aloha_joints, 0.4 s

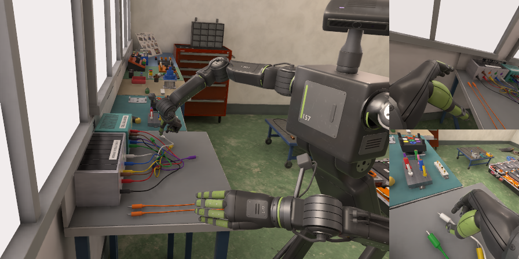R joints 91 69 -122 80 -115 92 0, 374 -629 39, 20 -40 -89, -90 -44 0, 13, tips 15 27 124, 16 66 125, 6 44 75, -10 40 66, -21 40 59. L joints 32 50 -27 99 102 -43 14, 526 161 191, -2 -85 -53, -96 17 -23, 96, tips 15 12 123, 21 -106 124, 4 -106 125, -13 -107 122, -28 -104 102. Torso joints 455. Base. Camera 872 685 602, -42 -83 -36, -90 42 6
[0.555, 0.875, -0.470, 1.730, 1.776, -0.742, 0.245, 1.00, 0.015, 0.012, 0.123, 0.021, -0.106, 0.124, 0.004, -0.106, 0.125, -0.013, -0.107, 0.122, -0.028, -0.104, 0.102, 1.582, 1.212, -2.121, 1.391, -2.011, 1.612, -0.007, 0.14, 0.015, 0.027, 0.124, 0.016, 0.066, 0.125, 0.006, 0.044, 0.075, -0.010, 0.040, 0.066, -0.021, 0.040, 0.059, 0.455, 0.000, 0.000, 0.000]

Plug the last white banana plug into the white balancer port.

[0.555, 0.875, -0.470, 1.731, 1.775, -0.742, 0.246, 1.00, 0.015, 0.012, 0.123, 0.021, -0.106, 0.124, 0.004, -0.106, 0.125, -0.013, -0.107, 0.122, -0.028, -0.104, 0.102, 1.578, 1.208, -2.118, 1.379, -2.001, 1.615, 0.001, 0.14, 0.015, 0.027, 0.124, 0.016, 0.067, 0.125, 0.006, 0.044, 0.075, -0.010, 0.040, 0.066, -0.021, 0.040, 0.059, 0.455, 0.000, 0.000, 0.000]
